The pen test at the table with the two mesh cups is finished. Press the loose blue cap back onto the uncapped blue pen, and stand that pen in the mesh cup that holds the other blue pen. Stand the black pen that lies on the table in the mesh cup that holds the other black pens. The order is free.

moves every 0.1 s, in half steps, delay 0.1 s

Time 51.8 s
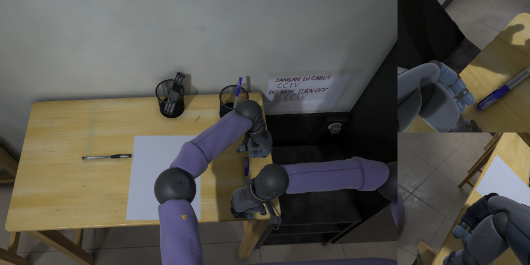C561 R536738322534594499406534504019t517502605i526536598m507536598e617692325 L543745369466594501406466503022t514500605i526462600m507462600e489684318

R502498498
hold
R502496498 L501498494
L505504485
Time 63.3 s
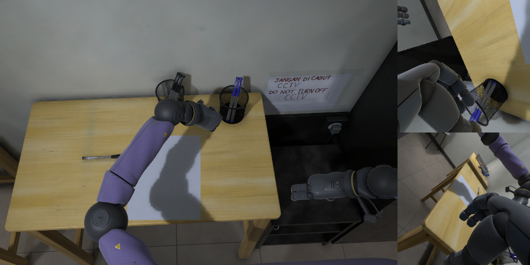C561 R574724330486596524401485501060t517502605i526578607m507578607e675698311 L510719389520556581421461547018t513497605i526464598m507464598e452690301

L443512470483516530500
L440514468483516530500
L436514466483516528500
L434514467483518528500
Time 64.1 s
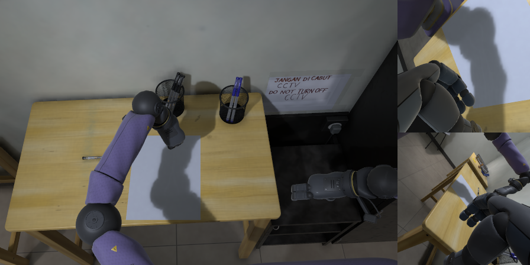C561 R574724329486596524401485501060t517502605i526578607m507578607e675698311 L480727375507580559459449575018t513497605i526464598m507464598e449684298

L422512464483516528500
L420508464483518530500
L416506467483518530500
L416510470485516528500
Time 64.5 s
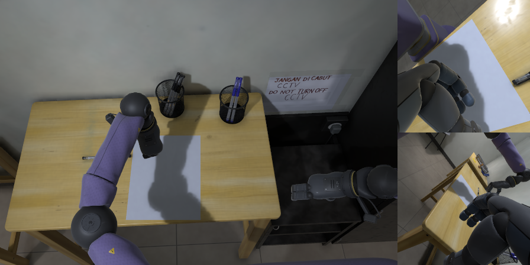C561 R574724330486596524401485501060t517502605i526578607m507578607e675698311 L464730369498587549477451584018t513497605i526464598m507464598e448683296

L421516474484516524500
L438528488487512513500
L458538502492510503500
L479536510496506496500
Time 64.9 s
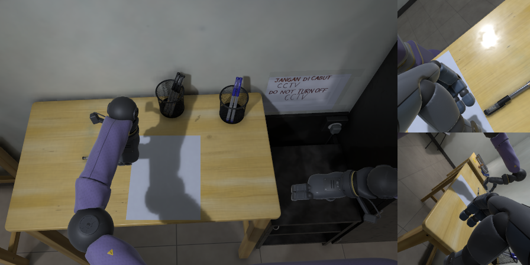C561 R574724329486596524401485501060t517502605i526578607m507578607e675698311 L447734364489591541494459591018t513497605i526464598m507464598e447684295

L491526509498504496500
L498512504
hold
hold
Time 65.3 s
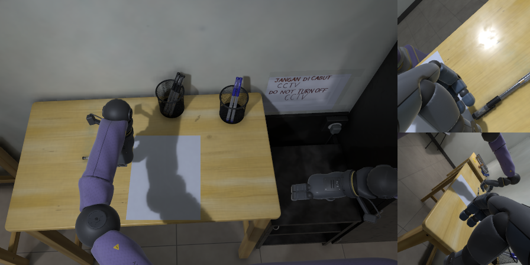C561 R574724330486596524401485501060t517502605i526578607m507578607e675698311 L444741366492592538497461592018t513497605i526464598m507464598e449688298

hold
hold
L502496500
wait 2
L502498498
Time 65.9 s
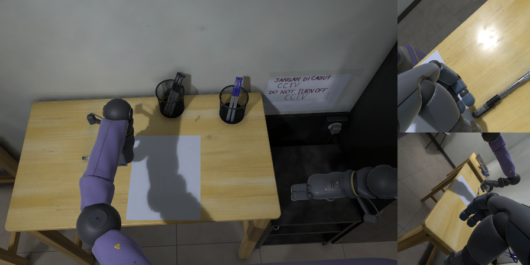C561 R574724329486596524401485501060t517502605i526578607m507578607e675698311 L444741367492592539497461592018t513497605i526464598m507464598e449688298

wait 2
L499512494500500496500
L499530492497502492500
L497542492495504492500
L497546494497504494500
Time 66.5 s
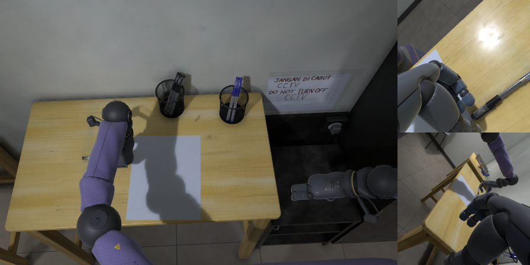C561 R574724329486596524401485501060t517502605i526578607m507578607e675698311 L444744366495592538496462592018t513497605i526464598m507464598e449689298

L498540500500502496500
L501528506
L503514508
L501506506500500500500
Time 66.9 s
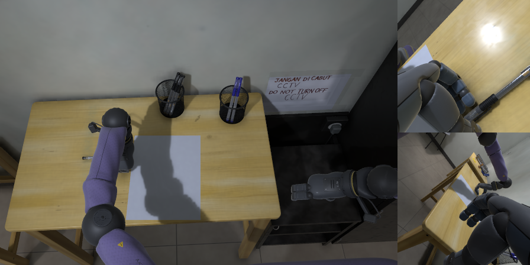C561 R574724330486596524401485501060t517502605i526578607m507578607e675698311 L444753367499593536497464593018t513497605i526464598m507464598e450694300

hold
Li500498500m500499500
Li500497501
Li500496502m500498501
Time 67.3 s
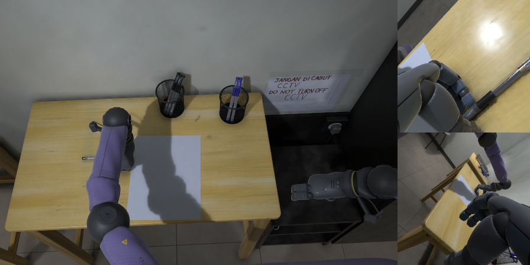C561 R574724329486596524401485501060t517502605i526578607m507578607e675698311 L444754368499593536497464593017t513497605i526464597m507464597e452695301

Lt501490501i500495503
Lt501489501i500495504m500498502
Lt501489501m500499502
Lt501489500
Lt501489499m500500501
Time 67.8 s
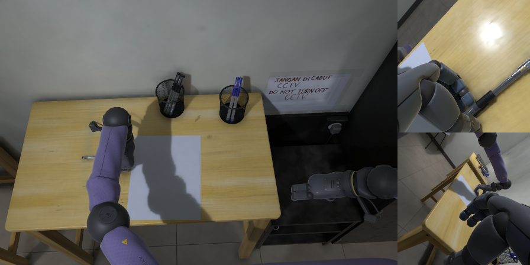C561 R574724329486596524401485501060t517502605i526578607m507578607e675698311 L444754368499593537497463593009t514488606i526464598m507464598e452695302

Lt501488499i500495503m500501501
Lm500502500
Li500496502m500503499
Li500497501m500504498
Li500498500m500505496
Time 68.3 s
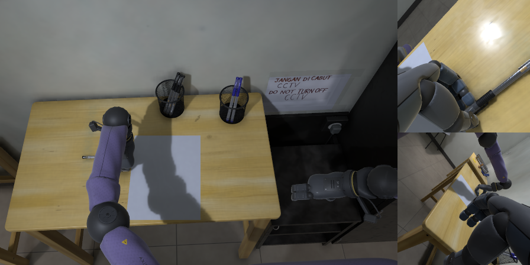C561 R574724329486596524401485501060t517502605i526578607m507578607e675698311 L444754368499593537497463593006t515485606i526463599m507463599e452694302

hold
Li500498500m500506496
L501502494i500498500
hold
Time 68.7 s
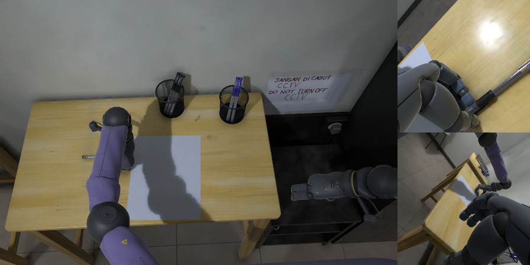C561 R574724330486596524401485501060t517502605i526578607m507578607e675698311 L444754368499593537497463593006t514485606i526464597m507464597e452694302

hold
L501498494
L501492494
L501482494
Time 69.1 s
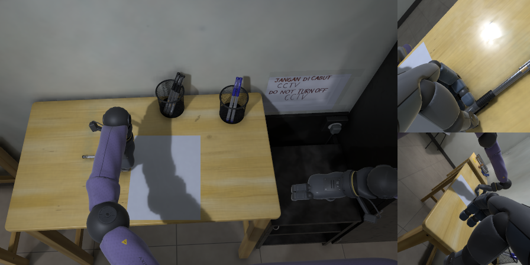C561 R574724330486596524401485501060t517502605i526578607m507578607e675698311 L444754368499593537497463593005t515484606i526464597m507464597e452694301

L502472496
L502456496i500499502m500500501
L502450496
L502464496m500501501
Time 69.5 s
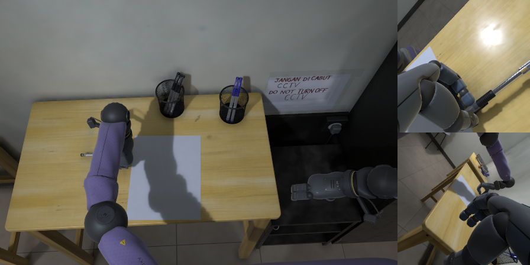C561 R574724329486596524401485501060t517502605i526578607m507578607e675698311 L444747368499593536497464593005t515483606i526463598m507463598e452692301

Lm500503500
Li500501500m500504498
Li500503498m500505497
hold
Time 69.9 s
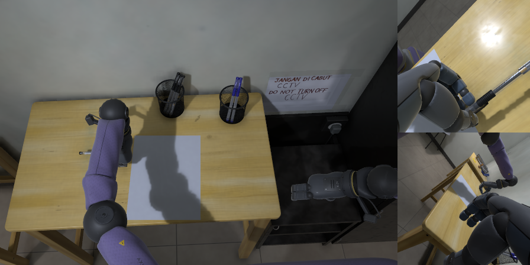C561 R574724330486596524401485501060t517502605i526578607m507578607e675698311 L444744368499593536497464593005t515483606i526463599m507463599e452690301

hold
hold
hold
hold
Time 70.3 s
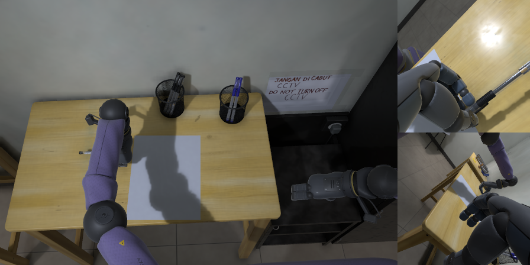C561 R574724330486596524401485501060t517502605i526578607m507578607e675698311 L444744368499593536497464593004t515483606i526464599m507464599e452690301

L506486503505496493500
L513474513511490487500
L518462520516484480500
L523456526522482478500
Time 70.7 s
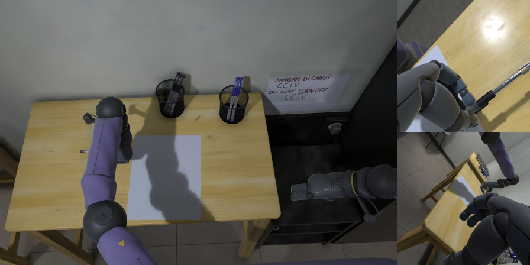C561 R574724329486596524401485501060t517502605i526578607m507578607e675698311 L446741370503591541490460591004t515483606i526464599m507464599e452690301

L525452528524482475500
L527454525522482476500
L529454525521480474500
L529454527521480474500
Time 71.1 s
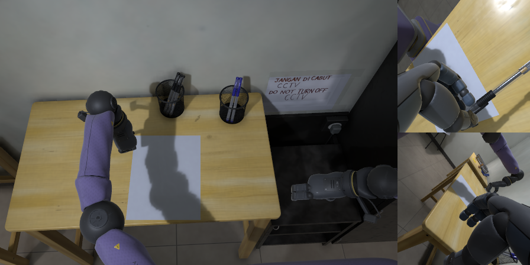C561 R574724329486596524401485501060t517502605i526578607m507578607e675698311 L451732377512582556469450581004t515483606i526464599m507464599e451688300

L529454527522480476500
L531456527522480476500e495494492
L531456527524480475500
L531454527524482475500
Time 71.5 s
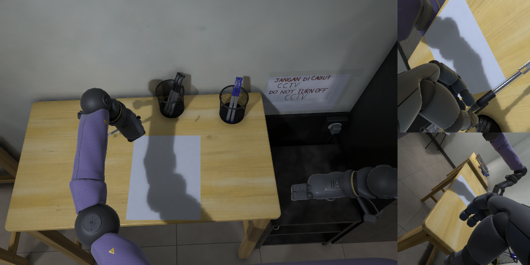C561 R574724330486596524401485501060t517502605i526578607m507578607e675698311 L457722384517569570448446566004t515483606i526464599m507464599e449686298

L531452529521482474500
L533450531521480474500
L533450531522480476500
L531450531524480475500
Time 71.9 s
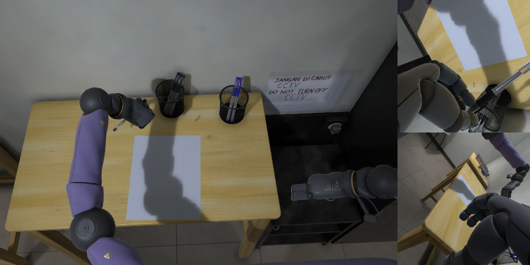C561 R574724330486596524401485501060t517502605i526578607m507578607e675698311 L464712391517554583429448548004t515483606i526464599m507464599e446686296

L534450533524480475500
L534450535522480476500
L534450535522480476500
L536452534524480475500
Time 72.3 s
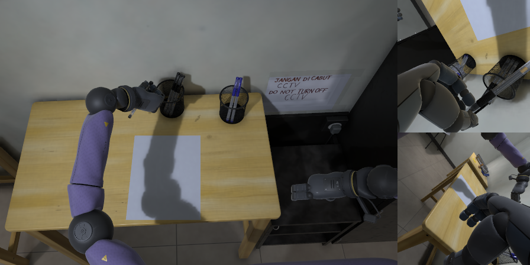C561 R574724330486596524401485501060t517502605i526578607m507578607e675698311 L471702399512537592415456529004t515483606i526464598m507464598e446687295

L536454534524480475500
L536458534522480476500
L536458536522480476500
L534460539522482476500
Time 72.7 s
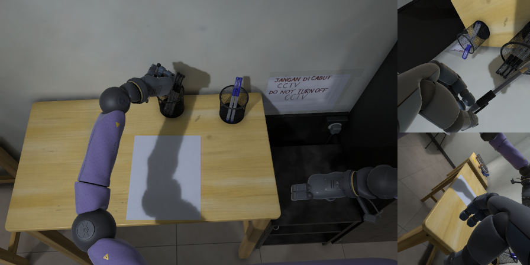C561 R574724330486596524401485501060t517502605i526578607m507578607e675698311 L478692408503520598405470509004t515483606i526464598m507464598e446689296

L527472545520484480500
L520488552515486486500
L511500543507492493500
L505508528504498498500
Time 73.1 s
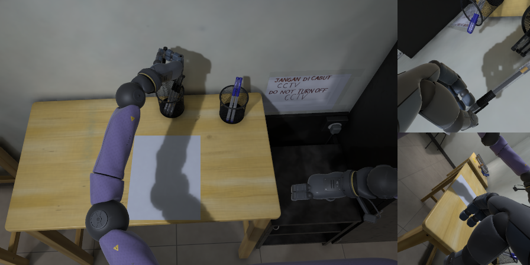C561 R574724330486596524401485501060t517502605i526578607m507578607e675698311 L483688419494508599402483495004t515483606i526464598m507464598e452691302

L499504512
hold
L502496496
hold
hold
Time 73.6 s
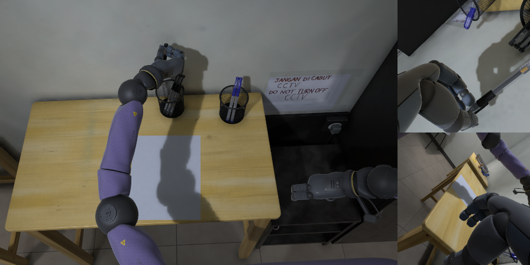C561 R574724329486596524401485501060t517502605i526578607m507578607e675698311 L483689422494507600402484495004t515483606i526464598m507464598e457692305

L504508496
L505522493
L505536493
L503544494
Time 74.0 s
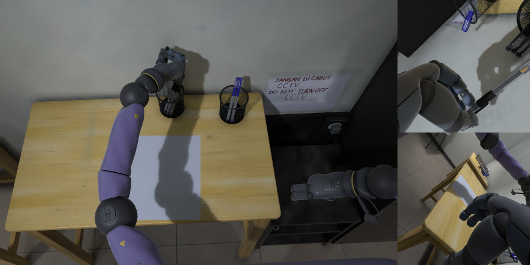C561 R574724330486596524401485501060t517502605i526578607m507578607e675698311 L484693421494507600402483495004t515483606i526464598m507464598e456694305

L499554492
L493558491
L491558491
L493556493
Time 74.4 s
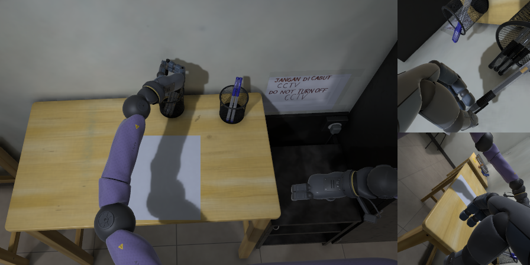C561 R574724330486596524401485501060t517502605i526578607m507578607e675698311 L483705420494507600401484495004t515483606i526464598m507464598e454701303

L493556493
L493552493
L495540494
L500530496
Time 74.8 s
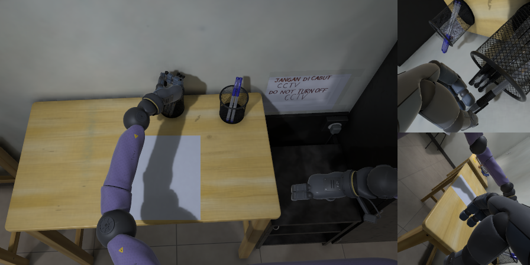C561 R574724330486596524401485501060t517502605i526578607m507578607e675698311 L481717419494507600401484495004t515483606i526464598m507464598e454708301

L502518496
L502510496
L502502496
hold
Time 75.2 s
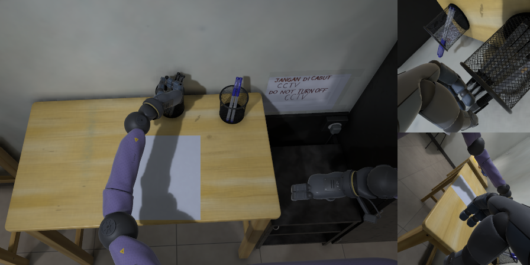C561 R574724329486596524401485501060t517502605i526578607m507578607e675698311 L481721419494507600401484495004t515483606i526464598m507464598e454712301

hold
Lt498512499i500499499m500500498
hold
Lt498511499
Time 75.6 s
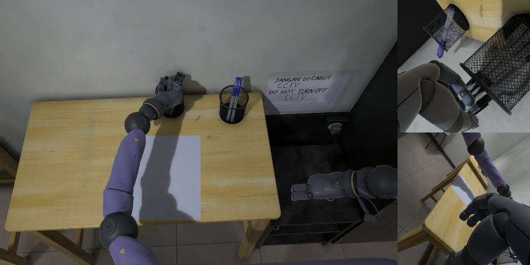C561 R574724330486596524401485501060t517502605i526578607m507578607e675698311 L481721419494507600401484495008t514488606i526464598m507464598e454712301

Lt499509499
Lt500504500i500500501m500501501
hold
Lt500501500
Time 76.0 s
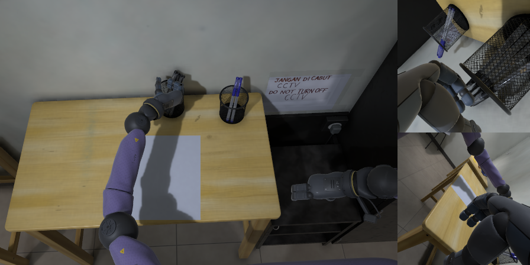C561 R574724330486596524401485501060t517502605i526578607m507578607e675698311 L481722419494507600401484495019t513498605i526464598m507464598e454712301

Lt500501500
Lt500502500
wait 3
L498490484t504492500i500485506m500485506
L497482470t504498500i500458508m500458508
L494474458
